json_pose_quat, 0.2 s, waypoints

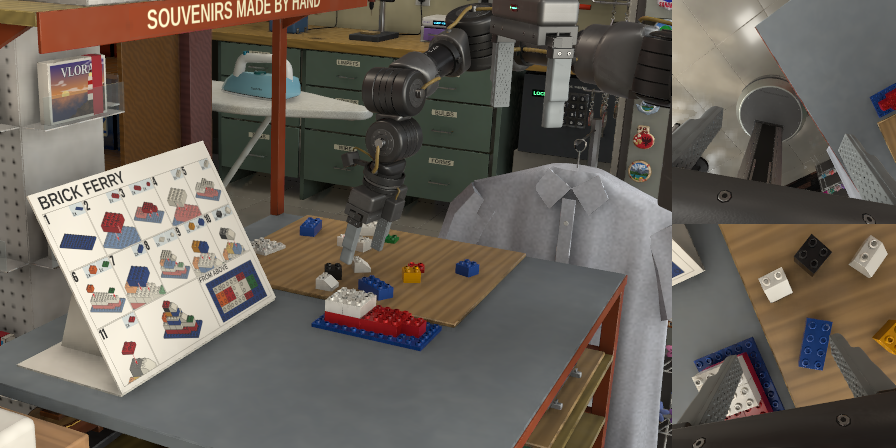R 445 -535 97, 15 -20 -97, -80 -59 0, 83. L 457 5 447, 0 0 -100, 0 -100 0, 110. Base. Camera 992 965 639, -30 -91 -30, -95 30 3
{"right": {"position": [0.445, -0.535, 0.097], "rotation": [0.056, 0.886, -0.447, 0.113], "gripper": 0.083}, "left": {"position": [0.457, 0.005, 0.447], "rotation": [0.000, -1.000, 0.000, 0.001], "gripper": 0.110}, "base": [0.000, 0.000, 0.000]}

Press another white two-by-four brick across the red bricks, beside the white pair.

{"right": {"position": [0.426, -0.587, 0.094], "rotation": [0.066, 0.853, -0.507, 0.109]}, "left": {"rotation": [0.000, -1.000, 0.000, 0.000]}}
